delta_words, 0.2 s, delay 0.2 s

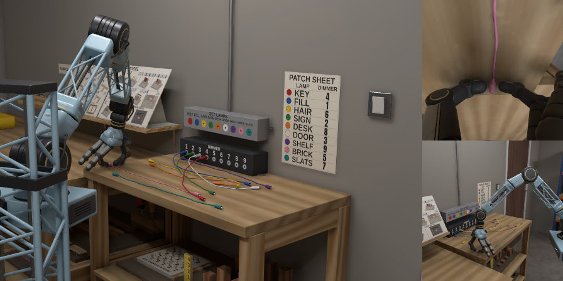R -418 569 2377, -20 97 13, -75 -7 -66, 22, tips 0 -23 156, 30 125 157, 0 22 160, -30 125 157. Base. Camera 573, 0 19 98, 100 -1 0

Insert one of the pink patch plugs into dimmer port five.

R down 3 near 1 tipaway 0 close 10t500504501i500500500m500494500r500500500 B500500500
